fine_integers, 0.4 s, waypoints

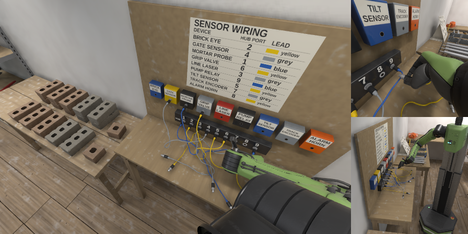R 240 -538 953, 35 -42 -84, -71 -70 5, 1, tips 18 37 124, 16 60 126, 7 45 63, -11 43 56. Base. Head -34 46. Camera 116 -46 1625, 58 -39 -72, -56 -83 0
24000,-53841,95291,25751,-10634,7240,78,1830,3673,12389,1578,5994,12598,663,4507,6279,-1054,4277,5607,0,0,0,-5989,8001

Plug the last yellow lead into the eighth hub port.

27737,-54575,96791,23486,-13754,7078,0,1919,5284,11784,1854,4295,11997,663,4507,6179,-1053,4328,5553,-2,-1,0,-5951,7977
